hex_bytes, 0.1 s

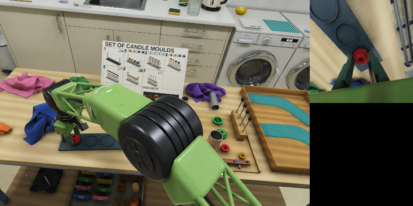R -281 732 538, 0 100 0, -27 0 -96, 40. Base. Camera 760, 5 68 73, 100 -8 0

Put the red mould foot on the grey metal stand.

80180181D800800800B62800800800
